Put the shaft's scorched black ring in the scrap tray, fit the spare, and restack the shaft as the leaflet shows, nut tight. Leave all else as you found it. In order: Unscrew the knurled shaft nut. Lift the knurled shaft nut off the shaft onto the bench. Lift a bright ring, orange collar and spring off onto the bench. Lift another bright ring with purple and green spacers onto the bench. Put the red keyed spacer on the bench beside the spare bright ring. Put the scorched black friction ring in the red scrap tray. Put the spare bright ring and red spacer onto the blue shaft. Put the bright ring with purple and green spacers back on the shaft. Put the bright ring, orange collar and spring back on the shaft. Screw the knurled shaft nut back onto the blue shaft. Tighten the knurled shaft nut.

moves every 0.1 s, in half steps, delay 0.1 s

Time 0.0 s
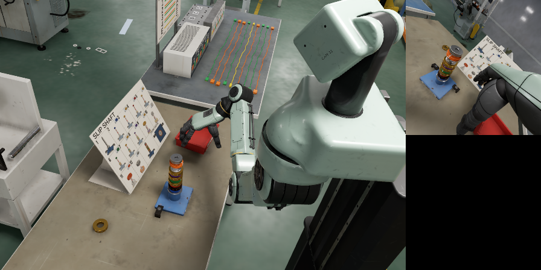C541 R519739514500600500400500503115t519487648i527625649m505626650r484626645e552714438

hold
Rm500498500
Ri497500500m500477498r500488501
Ri495500500m501448482r500451492
Ri493500499m502436455r502430465
Rm502454450r503440438
Rm502480464r504472445
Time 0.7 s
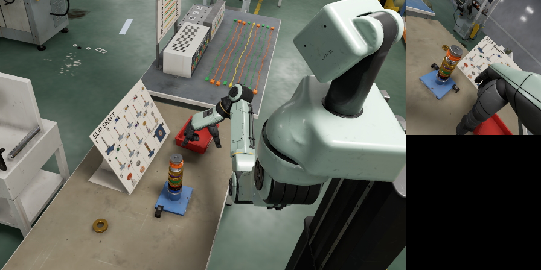C541 R519739514500600500400500503083t519487647i520622650m507558609r486554610e552714438

Rm501495486
Rm500498492r500500491
Ri500501500m500500494
R494496498500506500500t500503501i500497500m500500496
R490490494500518500500t500507501i500494500
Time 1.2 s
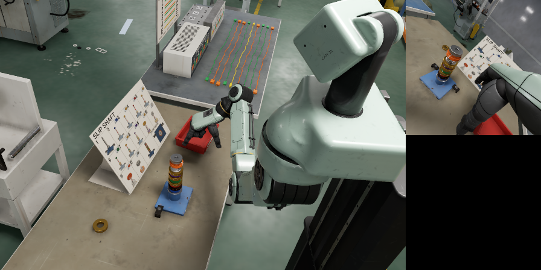C541 R519739514500600500400500505080t520487648i520620650m508553590r487548580e552714437

R482484490500528500500t500510501i500491500
R478480489500534500500t500511500i500490500
R476478488500536500500t500510500i500490500
R475478486500536500500t500510500i500489500
R476478488500536500500t500511500i500495500
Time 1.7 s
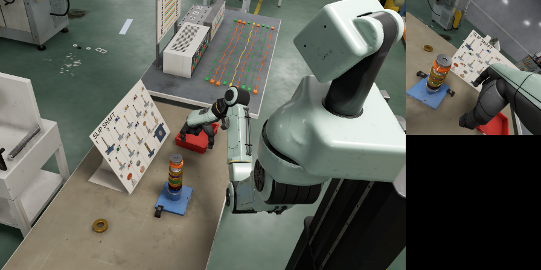C541 R514734511500600500405500532058t520502649i520606650m508553590r487548580e550718432

R476478488500536500500t500511500i500495500
R475480489500536500500t500503500i500495500m500500499r500500499
R475478489500536500500t500515499i501480498m500500497r500500497
R476478488500536500500t500501500i500499500m501500500r500501500
R475478486500536500500t500507500i500497500m500500501
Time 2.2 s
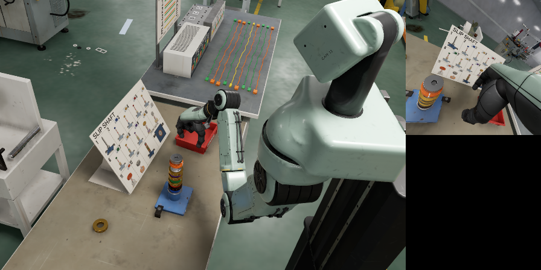C541 R507727507500600500425500566032t520519648i520589649m508553588r487548578e545722424

R475478486500536500500t500495500i499509501r500500502
R476480488501536498500
R476480488501536498500
R475478489500536500500
R475478489500536500500
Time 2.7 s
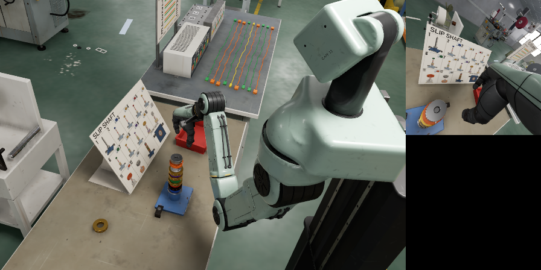C541 R500721504500600500452500588041t520514648i520597650m508553590r487548580e539723420

R475478489500536500500
R476478488500536500500
R476478488500536500500
R478480489500532497500
R482484493500526497500
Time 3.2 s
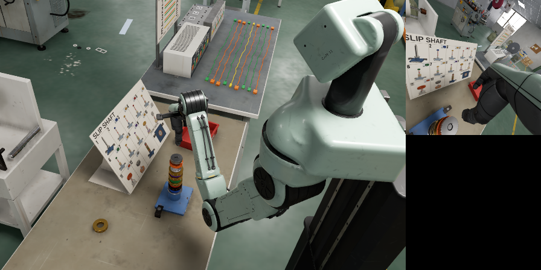C541 R493716501500600500484500599042t520514648i520597650m508553590r487548580e531721420

R488490495500516500500
R497496497500506500500
hold
R500500500
hold
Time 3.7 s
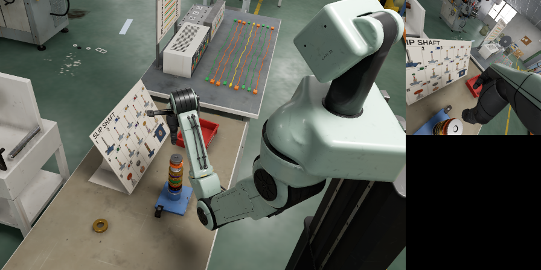C541 R492714500500600500492500600042t520514648i520597650m508553590r487548580e529720420

B500500502
B500500508
B500500516
B500500523
R497500497 B500500530
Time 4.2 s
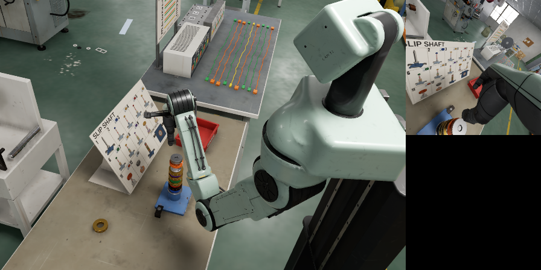C541 R487714496500600500487500599042t520514648i520597650m508553590r487548580e527720418

B500500537
B500500544
B500500549
B500500554
B500500558
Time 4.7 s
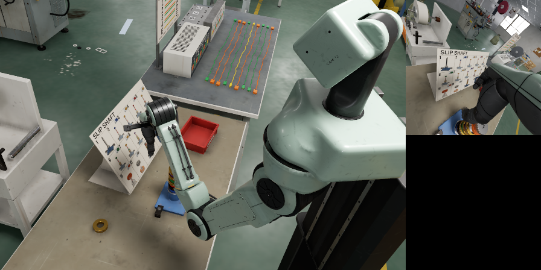C541 R467714480500600500470500596042t520514648i520597650m508553590r487548580e520720409

B500500562
R500500497 B500500564
B500500566
B500500567
B500500567
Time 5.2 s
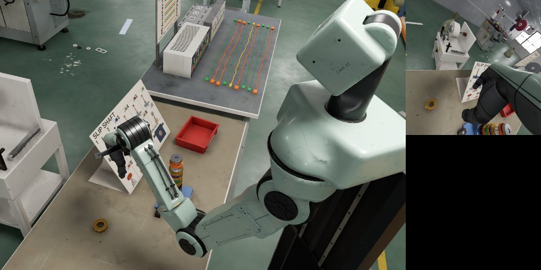C541 R445714450500600500448500585042t520514648i520597650m508553590r487548580e514721395

B500500566
B500500564
B500500561
B500500558
B500500554
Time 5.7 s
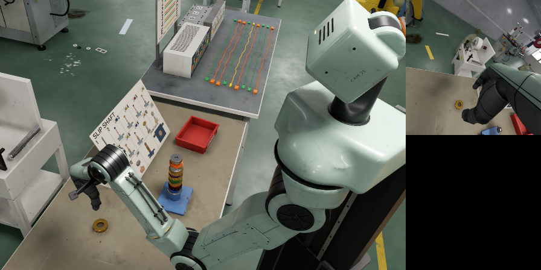C541 R431714417500600500429500570042t520514648i520597650m508553590r487548580e511721380

B500500548
B500500542
R500500503 B500500536
B500500530
B500500522
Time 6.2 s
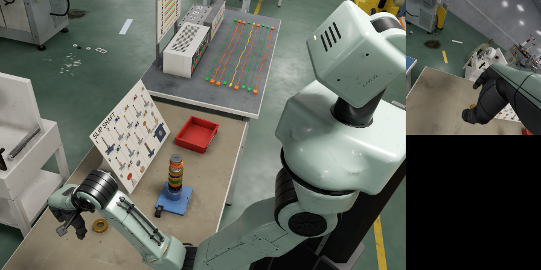C541 R427715396500600500420500560042t520514648i520597650m508553590r487548580e511721372

B500500515
R500498503
B497500499
B489500490
R502500501 B478500480
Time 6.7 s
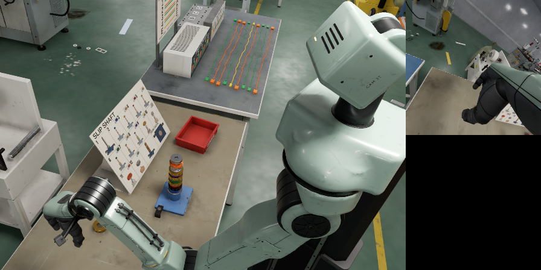C541 R427715394500600501418500557042t520514648i520597650m508553590r487548580e513720371

B468501471
R506498508 B459501464
R505498507 B452502460
B447502455
B444503452
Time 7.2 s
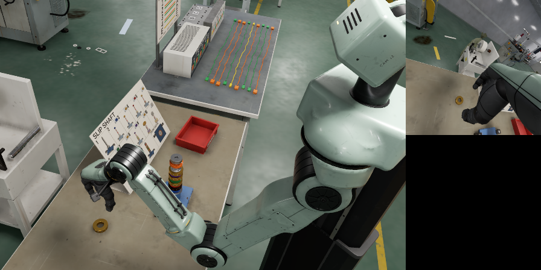C541 R448715431500600500427500568042t520514648i520597650m508553590r487548580e529720396

B442503450
B442503451
B445503454
B449502457
B455502463
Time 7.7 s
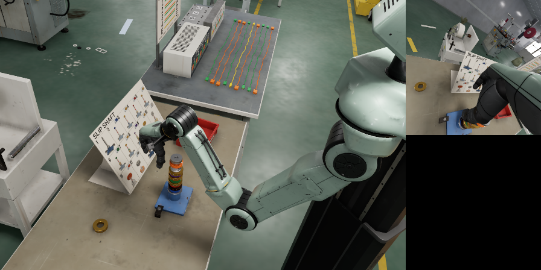C541 R480714472500600500440500580042t520514648i519597650m508553590r487548580e550720421

B462501468
B471501476
B481501484
R495500496 B491501492
R494502495
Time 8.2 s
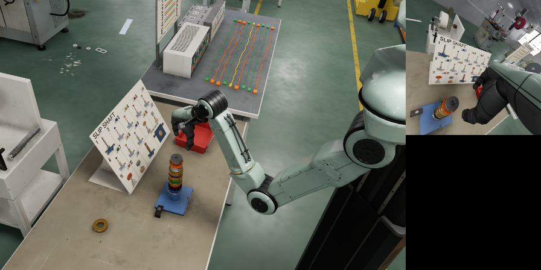C541 R501714492500600500447500585042t520514648i519597650m508553590r487548580e569720436

hold
hold
hold
R500502497500508500500i500501500 B500500500
R497506492500518500500t500496500i500504500
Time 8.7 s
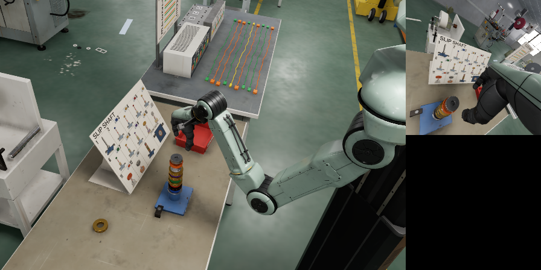C541 R500715491500600500449500586042t520514648i519598650m508553590r487548580e569720436

R492510488500526500500t500495500i500505500
R490510484500530500500
R492510485500532500500
R493510486500530500500
R492510488500530500500
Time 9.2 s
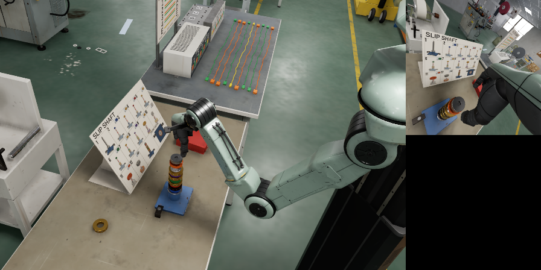C541 R498718487500600500475500597049t520510648i519602650m508553590r487548580e566720432

R490510487501530498500
R492508488501526498500
R495506490500518500500
R498502496500508500500
hold
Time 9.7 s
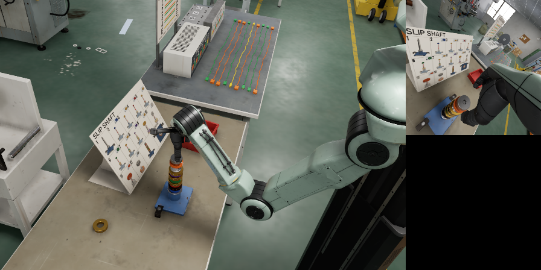C541 R496719485500600500495500600049t520510648i519602650m508553590r487548580e562719430

hold
hold
R498528499t500505500i500498500
R497554497500502500500t500509500i500494500
R498554496t500511500i500491500
R498540499t500511500i500490500
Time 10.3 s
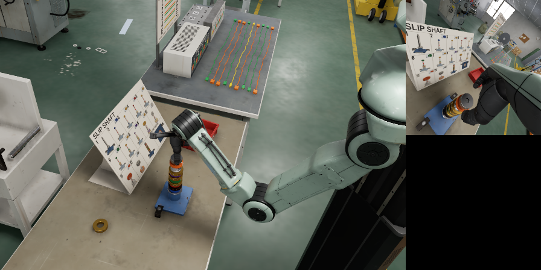C541 R496727484500600500496500600041t520516649i519599650m508553590r487548580e566721428

R500522500t500510500i500490500
R500506500t500509500i500489500
Rt500509500i501489500
Rt500498500i500498499r500500499
Rt501506499i501492498m500500498r500500498
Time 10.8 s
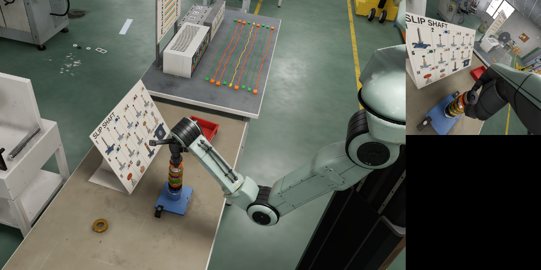C541 R496731484500600500496500600023t520527649i520586651m508553590r487548580e568722427

Rt501514496i502484495m500500496r500500496
Rt501520495i502480495
R501500498500492500500i503481495m500500496r500500496
R501498498500462500500t501520495i503479495m500500496r500500497
R500498500500430500500m500500496r500500497
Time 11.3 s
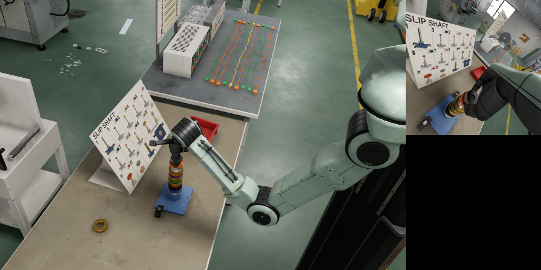C541 R496731484500600500493500600021t520528648i520584649m508553585r487548576e568722427

R500500500500414500500t498520495m500500496r500500497
R503500500499412502500m500500496r500501497
R504498501499414502500t492519495r500501497
R503500503499414502500m500500497r500501497
R503500503499412502500
